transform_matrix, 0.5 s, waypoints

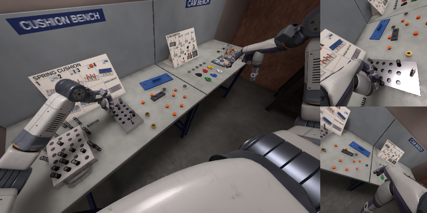R 353 -516 337, 0 0 -100, 100 0 0, 96, tips 15 -12 123, 23 106 124, 6 106 125, -10 41 66, -21 39 60. L 580 65 124, -16 -4 -99, -86 51 11, 8, tips 15 -35 124, 24 -57 126, 6 -58 125, -10 -43 56, -22 -42 51. Base. Camera 121 -32 587, 59 -27 -76, -41 -91 0
right matrix: 0.000 1.000 -0.002 0.353 1.000 0.000 -0.002 -0.516 -0.002 -0.002 -1.000 0.337; gripper: 0.096; thumb: 0.015 -0.012 0.123; index: 0.023 0.106 0.124; middle: 0.006 0.106 0.125; ring: -0.010 0.041 0.066; little: -0.021 0.039 0.060
left matrix: -0.494 -0.855 -0.155 0.580 -0.862 0.505 -0.039 0.065 0.112 0.115 -0.987 0.124; gripper: 0.008; thumb: 0.015 -0.035 0.124; index: 0.024 -0.057 0.126; middle: 0.006 -0.058 0.125; ring: -0.010 -0.043 0.056; little: -0.022 -0.042 0.051
base: 0.000 0.000 0.000

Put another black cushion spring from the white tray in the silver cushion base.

right matrix: 0.000 1.000 -0.001 0.353 1.000 0.000 0.001 -0.516 0.001 -0.001 -1.000 0.338; ring: -0.010 0.041 0.067
left matrix: -0.483 -0.851 -0.209 0.629 -0.862 0.503 -0.056 -0.017 0.153 0.153 -0.976 0.098; gripper: 0.000; thumb: 0.016 -0.048 0.120; index: 0.022 -0.048 0.123; middle: 0.006 -0.052 0.122
